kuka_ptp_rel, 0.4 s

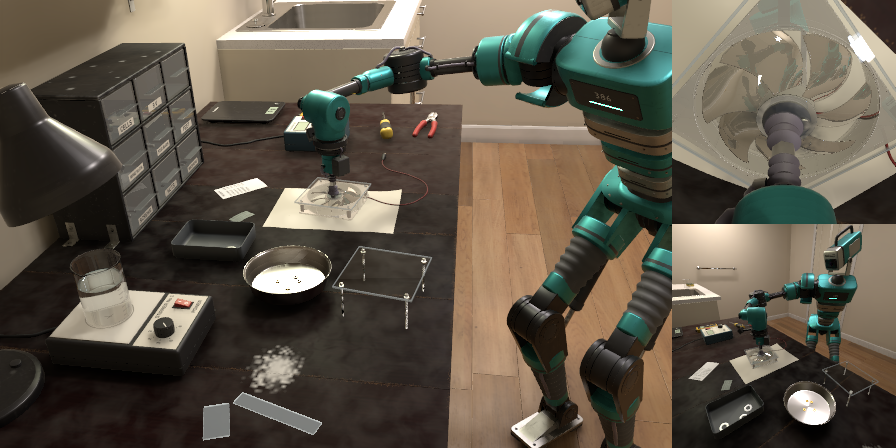R joints 98 65 -67 78 -100 89 -85, 483 -369 28, 0 0 -100, -100 -10 0, 0. Torso joints 323. Camera 1144 659 625, -47 -74 -48, -82 56 -5

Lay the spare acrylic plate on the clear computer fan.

PTP_REL {A1 0.32, A2 0.08, A3 0.13, A4 0.16, A5 0.06, A6 0.46, A7 0.06}
GRIP(40.0)
